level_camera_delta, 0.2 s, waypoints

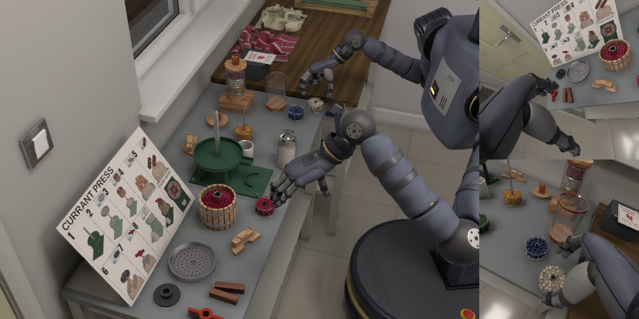R 255 1063 1582, -10 93 -36, -97 0 26, 72, tips 15 3 124, 24 90 125, 6 90 125, -10 40 66, -21 39 60. L 125 860 871, 0 100 0, 100 0 8, 96, tips 15 12 123, 21 -106 124, 4 -106 125, -13 -107 122, -28 -104 102. Camera 1129, -1 65 76, 100 2 0

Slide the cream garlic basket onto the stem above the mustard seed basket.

R500507500500500500499t500500500i500500500r500500500l500500500 L500500500500500500500
